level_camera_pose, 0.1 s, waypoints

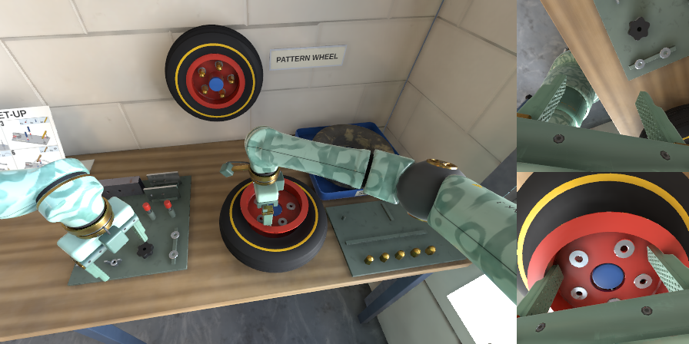R 13 542 381, 0 100 0, -14 0 99, 105. L -276 489 225, 0 100 -1, 51 0 86, 87. Base. Head -9 47. Camera 676, 0 73 68, 100 0 0
R503636345500600500486500599105 L431622306500600499551500586087 B500500500 E500500

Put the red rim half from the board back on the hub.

R503637345501600500486500599110 L431622306500600500551501586087 E499500
